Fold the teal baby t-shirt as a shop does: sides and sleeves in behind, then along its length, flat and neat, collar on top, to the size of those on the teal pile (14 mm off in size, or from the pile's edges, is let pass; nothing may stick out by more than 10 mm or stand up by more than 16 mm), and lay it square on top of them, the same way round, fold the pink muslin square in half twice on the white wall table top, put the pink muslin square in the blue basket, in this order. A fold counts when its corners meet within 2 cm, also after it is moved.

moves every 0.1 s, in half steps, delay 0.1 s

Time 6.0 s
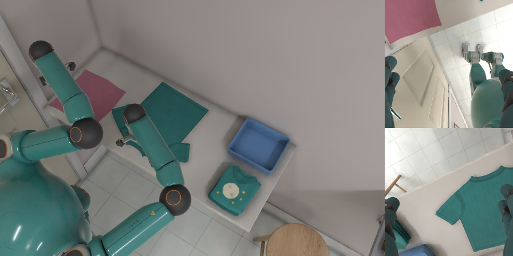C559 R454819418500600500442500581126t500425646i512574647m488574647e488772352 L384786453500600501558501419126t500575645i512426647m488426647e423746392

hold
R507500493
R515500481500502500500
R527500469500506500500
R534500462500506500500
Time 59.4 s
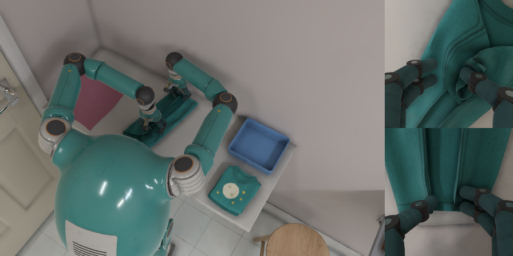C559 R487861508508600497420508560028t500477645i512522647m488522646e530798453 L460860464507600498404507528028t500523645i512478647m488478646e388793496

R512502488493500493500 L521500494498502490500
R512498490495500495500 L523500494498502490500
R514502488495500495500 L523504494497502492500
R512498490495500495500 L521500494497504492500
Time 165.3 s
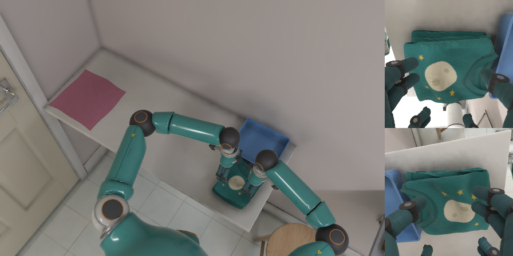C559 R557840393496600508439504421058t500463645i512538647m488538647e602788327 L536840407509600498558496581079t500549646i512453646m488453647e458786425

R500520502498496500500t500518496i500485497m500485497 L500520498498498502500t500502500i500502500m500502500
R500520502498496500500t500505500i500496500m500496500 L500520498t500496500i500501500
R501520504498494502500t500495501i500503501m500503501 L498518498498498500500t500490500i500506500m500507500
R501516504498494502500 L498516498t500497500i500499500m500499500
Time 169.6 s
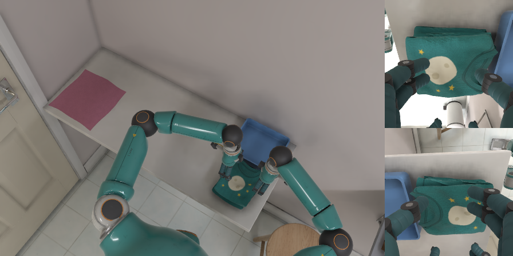C559 R565836393492600505449500414049t500465645i512532646m488532646e604787324 L537838406507600497557499582055t500542646i512469647m488469647e460785425

R524516498500494502500 L502510498t500488500i500505500m500505500
R524518498502494502500 L504508497t500488500
R522524496502494502500 L503512495t500493498i500509498m500509498
R518526497500494502500 L503512495t500497500i500501500m500501500
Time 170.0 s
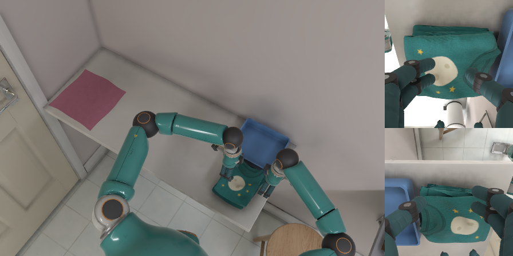C559 R570839392491599506453501412058t500461645i512537647m488537646e606788321 L538840406507600496557499582036t500528646i512475647m488475647e461787425

R514526498500494500500 L502512498t500498500
R512528498500494500500 L502512498
R508528499500494502500 L504512497
R506528501500494502500 L503510495
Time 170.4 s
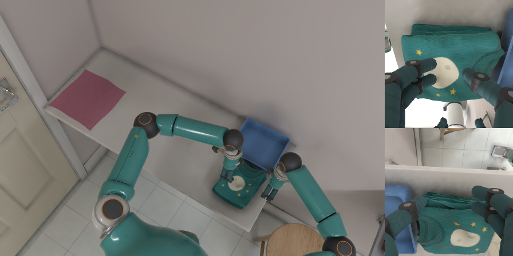C559 R573845392490599505457500410058t500461645i512537647m488537647e607791319 L539842405507600496557499582033t500526646i512476647m488476647e461788425

R504528501500494502500 L503510495
R502526500 L504510497
R500524500500496500500 L504508497
R500524500500494500500 L502508498
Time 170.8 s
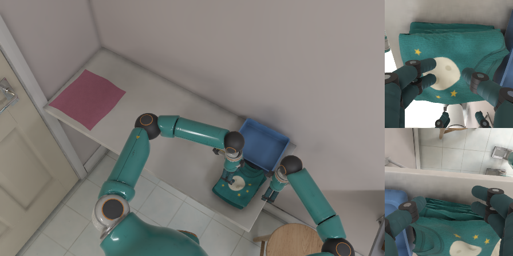C559 R574851392488599505460500408058t500461645i512537647m488537647e607794319 L539844404507600496557499582033t500526646i512476647m488476647e462789424

R500522500502494502500 L502508498
R498520500 L502508498
R498516502500498500500 L502506498
R500514502500496500500
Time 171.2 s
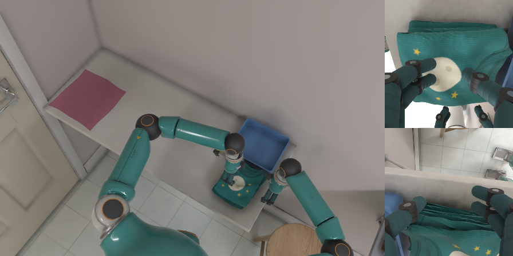C559 R574856392487599505463500407058t500461645i512537647m488537647e607797318 L540846404507600497557499582033t500526646i512476647m488476647e463790424

R500508500 L500502500
hold
hold
hold
R494494503 L500516500e502500500
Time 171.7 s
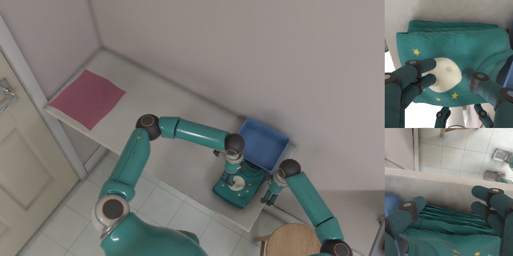C559 R574857392487599505465500406058t500461645i512537647m488537647e607798318 L540846404507600497557499582033t500526646i512476647m488476647e463791424

R489490506 L500530500
R485490509 L500530500
R486496511 L500524500
R486500511e492494513
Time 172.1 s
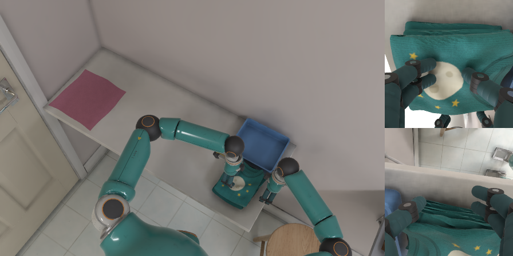C559 R572856393487599505465500406058t500461645i512537647m488537647e606798320 L540851404507600496557499582033t500526646i512476647m488476647e463792424

R487502508 L500506500
R489500506
R491502506 L500502500
L500490500
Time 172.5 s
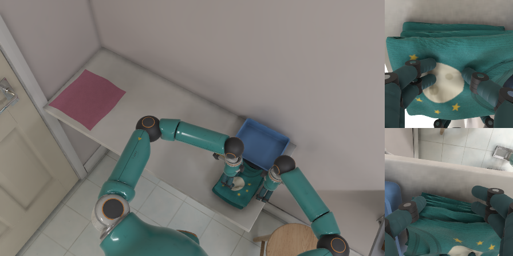C559 R569856395487599505465500406059t500461645i512537647m488537647e605797322 L540853404508600496557499582033t500525646i512476647m488476647e463793424

L502480500
R507498495 L506472499
R514496489 L512468496
R522490486 L523474490
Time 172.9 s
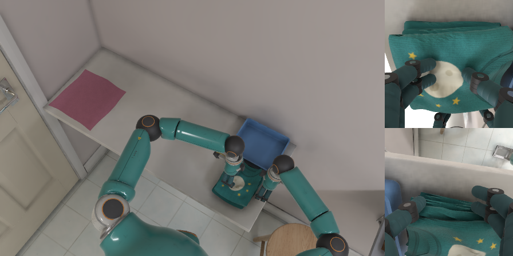C559 R569856395487599505465500406059t500461645i512537647m488537647e605797322 L540849404507600496557499582033t500525646i512476647m488476647e463791424

R526484486 L534484484
R526474486 L542498483
R522466486 L540508483
R516460489 L528522487
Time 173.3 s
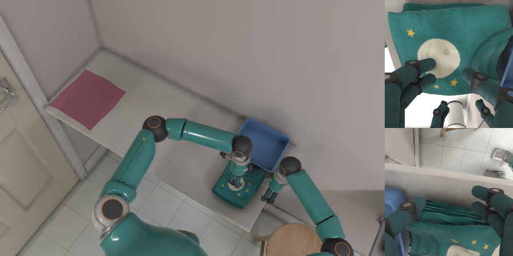C559 R574852392487599505465500406059t500461645i512537647m488537647e607795318 L547846401507600496557499582033t500525646i512476647m488476647e470790422

R513460492 L515530493
R509462494 L506532499
R507466495 L500526500
R504470497 L500514500
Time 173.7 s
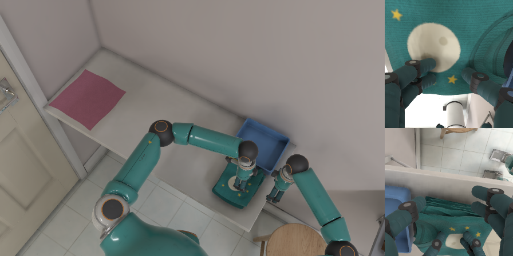C559 R577844390487599505465500406059t500461645i512537647m488537647e609791316 L551851399507600497557499582033t500525646i512476647m488476647e474793420

R500474500 L500504500
R500480500 L500490500
R500484502 L498478500
R498484502 L500466500
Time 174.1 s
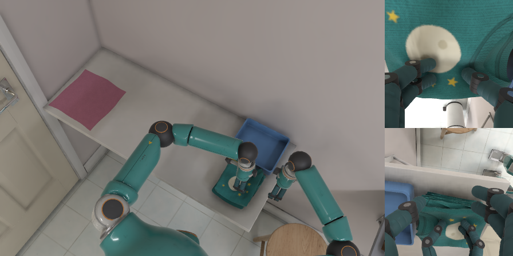C559 R577838390487599505465500406059t500461645i512537647m488537647e609789316 L551852399507600497557499582033t500525646i512476647m488476647e474794420

R494486503 L498458502
R489488506 L489448506e489466506
R482488511e492488515 L477444510
R474490516 L464444516
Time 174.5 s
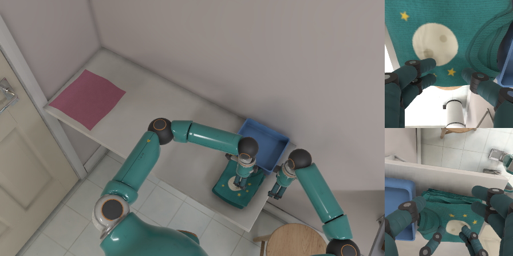C559 R576835390487599505465500406059t500461645i512537647m488537647e608787317 L550843400508600497557498582033t500525646i512476647m488476647e473789420

R473490519 L455452522
R476492516 L455466522
R480492513 L466480516
R489496506 L481492507
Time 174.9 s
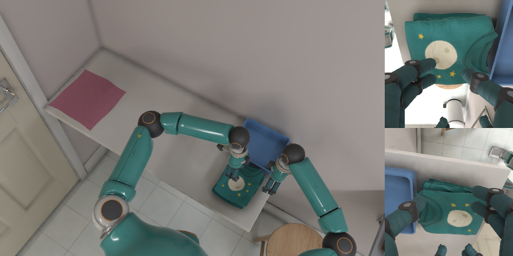C559 R571833394487599505465500406059t500461645i512537647m488537647e606786322 L542833404508600497557498582033t500525646i512476647m488476647e465783423

L494498503
hold
hold
R502508500 L495502507500502500500
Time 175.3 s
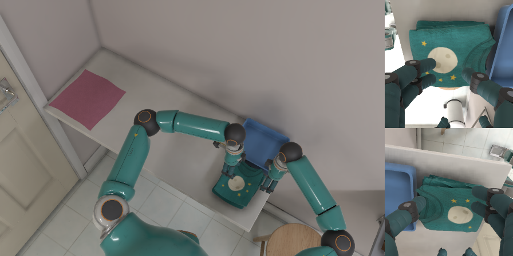C559 R569832395487599505465500406059t500461645i512537647m488537647e605786323 L539832405508600496557499582033t500525646i512476647m488476647e462783424

R506516497 L488506516498504500500
R507520495 L484508525498506500500
R507522495 L483510529500508498500
R507526495 L479514532500510498500
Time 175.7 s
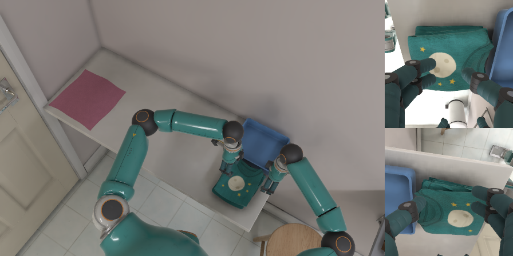C559 R570835394487599505465500406059t500461645i512537647m488537647e606787322 L537833408507600495559500581033t500525646i512476647m488476647e460784425

R507530495 L477518532498510498500
R508532497 L479520534498510498500
R506534497 L479526534498510498500e470508505
R506536497 L481532532500512498500
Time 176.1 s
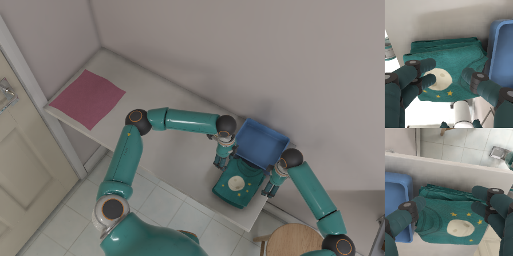C559 R572841393487599505465500406059t500461645i512537647m488537647e607790320 L533837415508599493565500576033t500525646i512476647m488476647e454786427

R504534499 L482536527500512498500
R502536498 L487540518498510498500
R500532500 L492540513498510498500
R498530500 L495538509500510498500
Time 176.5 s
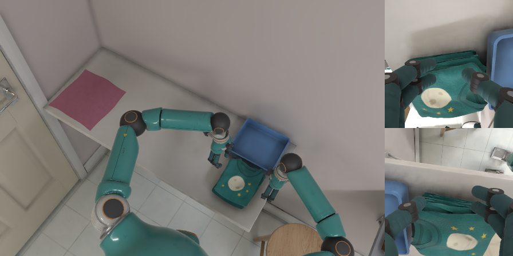C559 R573849393487599505465500406059t500461645i512537647m488537647e607794319 L529844420509599491571500570033t500525646i512476647m488476647e449790427

R498526500 L499536504500508498500
R498520500 L500532500498506500500
R498518502 L504526499500506500500
R493510505 L508514497
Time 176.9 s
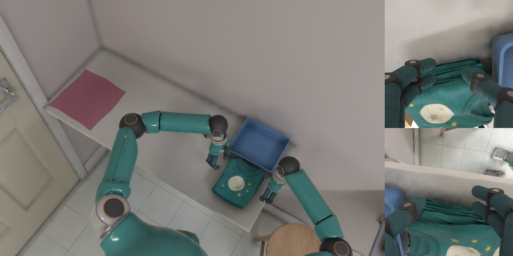C559 R572854393487599505465500406059t500461645i512537647m488537647e607797319 L528852421509599489575500566033t500525646i512476647m488476647e448794427

R489504508 L511506492
R487500508 L515500491
R487500506 L515500491
R489500506e496494511 L511500492
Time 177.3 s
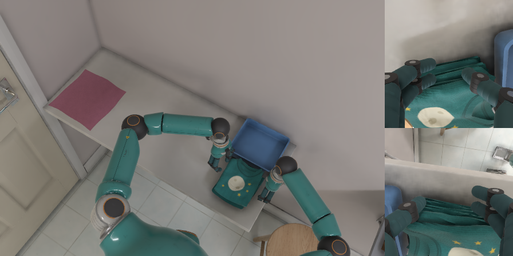C559 R570856394487599505465500406059t500461645i512537647m488537647e605798321 L531854420509599490576500565033t500525646i512476647m488476647e450795427

R493500505 L509500494
R494500503 L508498497
L506498497
hold
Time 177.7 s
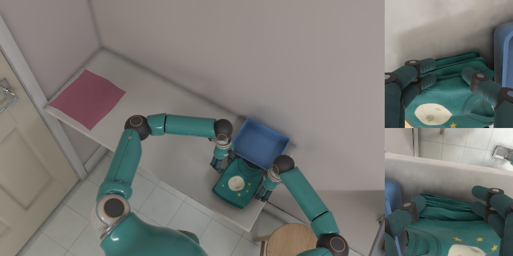C559 R568856395487599505465500406059t500461645i512537647m488537647e605797323 L533854419509599490576500565033t500525646i512476647m488476647e452796427

L498500500
R504500497 L493500505
R509498494 L489498508
R515492491 L485492509
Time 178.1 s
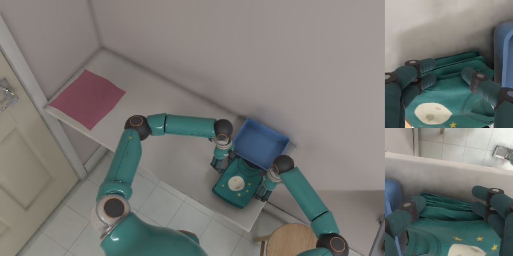C559 R569856395487599505465500406059t500461645i512537647m488537647e605797322 L532854419509599490576500565033t500525646i512476647m488476647e452796427

R516482489 L481484509
R515470491 L485474509e484480503
R509458494 L493464505e492474501
R500446500 L500454500
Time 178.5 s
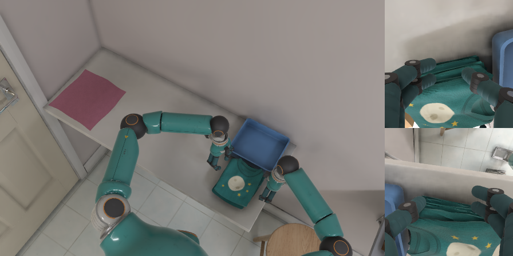C559 R572852393487599505465500406059t500461645i512537647m488537647e606795320 L529851421509599490576500565033t500525646i512476647m488476647e449794427

R491440506 L504448497498500500500
R480436513 L511442494
R473440519 L515442491
R469448519 L514450489
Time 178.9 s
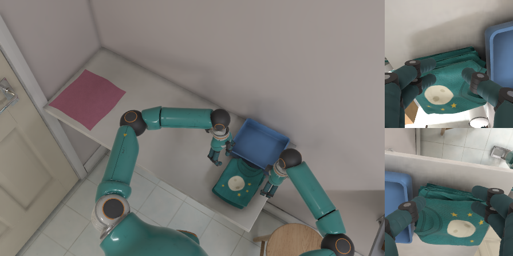C559 R570840394487599505465501406059t500461645i512537647m488537647e606789322 L530840421509599489576500565033t500525646i512476647m488476647e450788427

R472460517 L511462492
R484478511 L507480495
L504494497
L500500500
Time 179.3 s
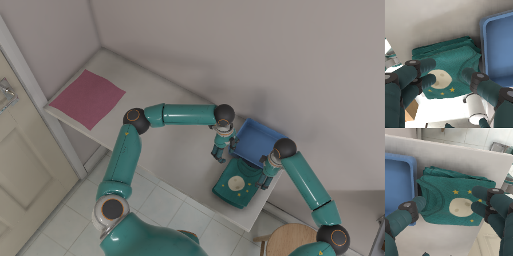C559 R565831398487599505465500406059t500461645i512537647m488537647e602785327 L532831419509599489576500565033t500525646i512476647m488476647e453784427

hold
hold
L500500500
R504504497500500502500 L498504500
R509510494501500506500 L494510503
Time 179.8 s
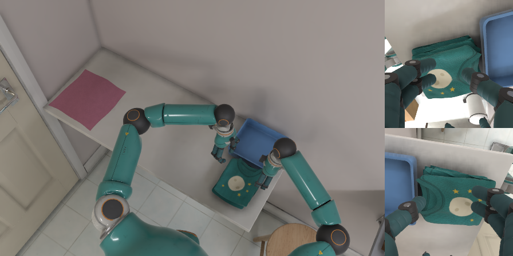C559 R565831398487599505465500406059t500461645i512537647m488537647e602785327 L532831419509599489576500565033t500525646i512476647m488476647e453784427

R515516491502498510500 L493516505
R517520491502498510500 L493520505
R519522491502498512500 L491526506
R520526488500496514500e516516473 L491528508
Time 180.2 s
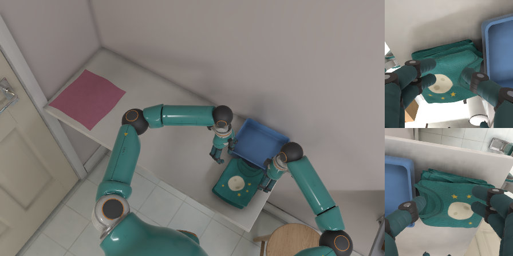C559 R568834396481598506466499406059t500461645i512537647m488537647e605788323 L531835420509599489576500565033t500525646i512476647m488476647e451786427

R520532488501496516500 L493530505e490508502
R520536488503496516500 L494534503
R519536491503496516500 L494534503
R515540491503496516500 L494536503
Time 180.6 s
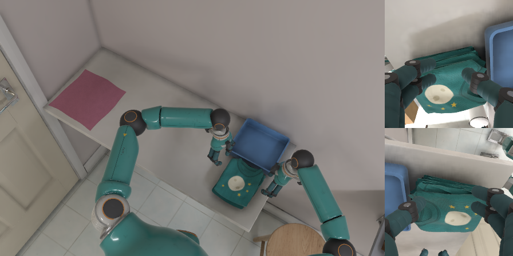C559 R572841393469595506469496405059t500461645i512537647m488537647e608793318 L529842421509599489576500565033t500525646i512476647m488476647e449788427

R509538494503496516500 L498534502
R508538497502498514500 L500534502
R504536499502498514500 L500530500
R502534500502496514500 L500528500
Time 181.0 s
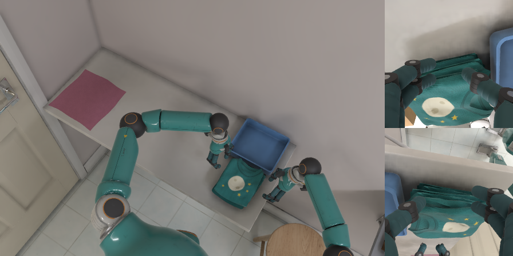C559 R574849392458591507472494404059t500461645i512537647m488537647e609800314 L529849421509599489576500565033t500525646i512476647m488476647e448793427

R500530500502496512500 L502524500
R498524500502498510500 L502522500
R496518503 L504514497
R491508508500500502500 L507506495
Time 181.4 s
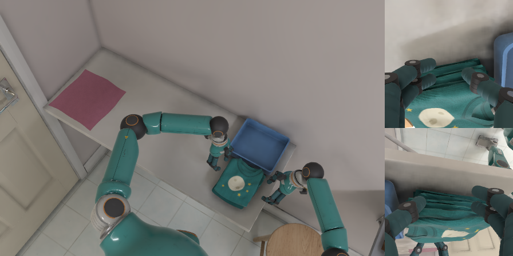C559 R573855393451587507474493404059t500461645i512537647m488537647e608805313 L529854421509599489576500565033t500525646i512476647m488476647e449795427

R485502509 L511500494
R484500511 L511500494
R485500509 L507500495
R487502508 L504500497
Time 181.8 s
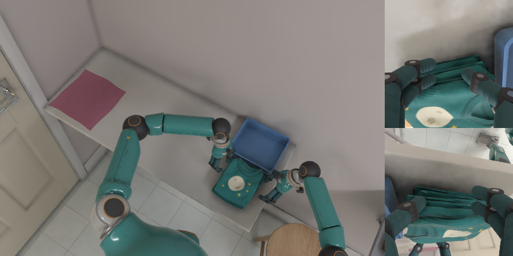C559 R570856395450586507475493404059t500461645i512537647m488537647e607806315 L531854420509599489576500565033t500525646i512476647m488476647e451796427

R487502508 L502500498
R489500506 L502500498
R493500505
R496500503
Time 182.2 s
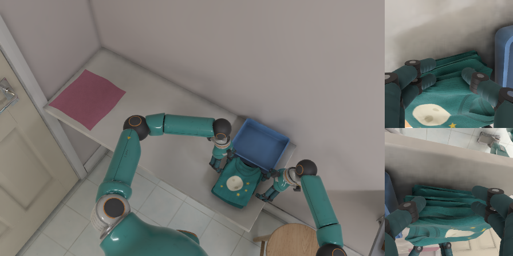C559 R568856396450587507474493404059t500461645i512537647m488537647e606807317 L532854419509599489576500565033t500525646i512476647m488476647e451796427

R500500500
R507500495
R513500492e507492493
R516498489
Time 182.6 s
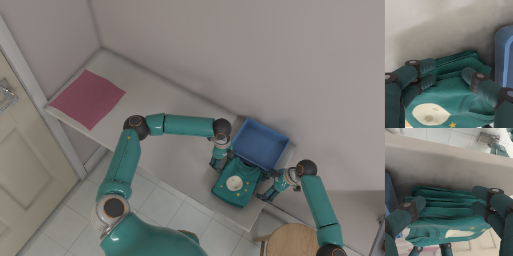C559 R569856396450587507474493404059t500461645i512537647m488537647e606807317 L532854419509599489576500565033t500525646i512476647m488476647e451796427

R518492489 L498500502
R520486488 L497498505
R515478491499502496500 L491494506
R507470495496504490500 L487486506
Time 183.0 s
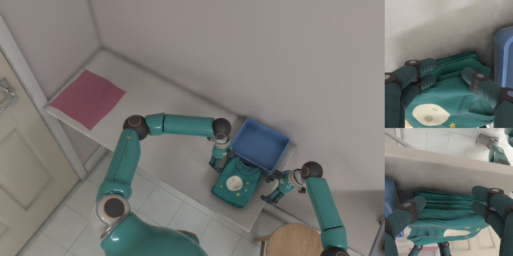C559 R573854393451587507474493404059t500461645i512537647m488537647e608805314 L531854420509599489576500565033t500525646i512476647m488476647e451796427

R500460498496506487500 L487476508e486480502
R492458503497508482500 L491468506
R487454506497508480500 L496458503
R483454509495510481500 L500450500
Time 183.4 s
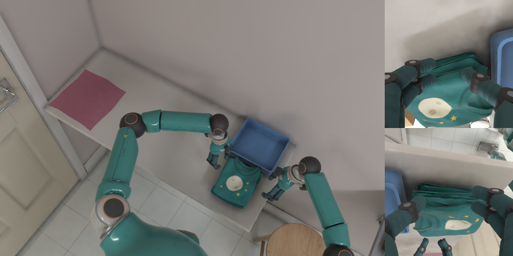C559 R572846393461592508469495405059t500461645i512537647m488537647e609799315 L529849421509599489576500565033t500525646i512476647m488476647e448793427

R478454512495510481500 L504442497
R474456514494510479500 L509442492
R472458515496508478500 L511448492
R472462515497508480500e479460534 L509456494
